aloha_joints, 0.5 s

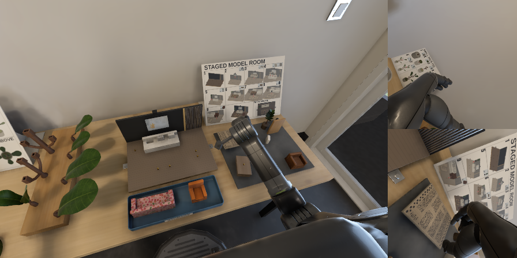R joints 9 19 -10 104 -15 -76 1, 464 -355 57, -1 -55 -83, 100 0 -1, 22, tips 15 22 124, 15 73 125, 6 44 74, -10 40 66, -21 39 60. L joints -26 12 74 128 103 -51 44, 248 485 377, 81 -57 13, -57 -82 -4, 96, tips 15 12 123, 21 -106 124, 4 -106 125, -13 -107 122, -28 -104 102. Torso joints 371. Base. Head -14 50. Camera 64 -18 664, 62 -16 -77, -25 -97 0
[-0.459, 0.202, 1.287, 2.241, 1.804, -0.893, 0.762, 1.00, 0.015, 0.012, 0.123, 0.021, -0.106, 0.124, 0.004, -0.106, 0.125, -0.013, -0.107, 0.122, -0.028, -0.104, 0.102, 0.151, 0.336, -0.177, 1.807, -0.259, -1.328, 0.022, 0.22, 0.015, 0.022, 0.124, 0.015, 0.073, 0.125, 0.006, 0.044, 0.074, -0.010, 0.040, 0.066, -0.021, 0.039, 0.060, 0.371, 0.000, 0.000, 0.000, -0.250, 0.879]

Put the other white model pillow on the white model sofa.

[-0.459, 0.202, 1.288, 2.241, 1.805, -0.893, 0.761, 1.00, 0.015, 0.012, 0.123, 0.021, -0.106, 0.124, 0.004, -0.106, 0.125, -0.013, -0.107, 0.122, -0.028, -0.104, 0.102, 0.197, 0.328, -0.041, 1.667, -0.403, -1.418, 0.188, 0.22, 0.015, 0.022, 0.124, 0.015, 0.072, 0.125, 0.006, 0.044, 0.074, -0.010, 0.040, 0.066, -0.021, 0.039, 0.060, 0.371, 0.000, 0.000, 0.000, -0.249, 0.879]
